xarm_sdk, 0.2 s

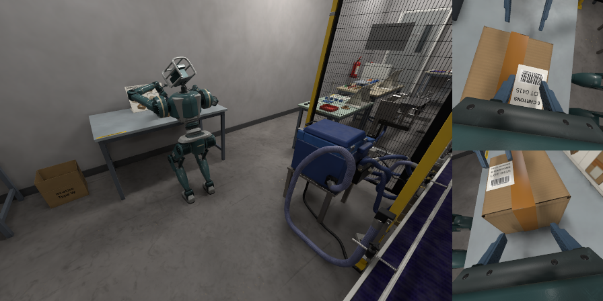R 525 -184 864, 0 77 -64, 100 0 0, 90. L 488 -3 921, 1 -53 -85, -100 0 -2, 51. Base. Camera -1541 616 1503, 71 -48 -51, -56 -83 0
right.set_servo_cartesian([525.5, -183.6, 863.7, 179.8, -50.1, 90.1])
right.set_gripper_position(696)
left.set_servo_cartesian([488.0, -3.1, 920.8, -178.9, -32.0, -90.7])
left.set_gripper_position(394)
base.move(0.0, 0.0, 0.0)

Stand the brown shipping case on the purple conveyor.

right.set_servo_cartesian([525.6, -183.6, 863.7, 179.8, -50.0, 90.1])
left.set_servo_cartesian([499.0, 51.9, 923.0, -179.1, -36.1, -91.0])
left.set_gripper_position(668)
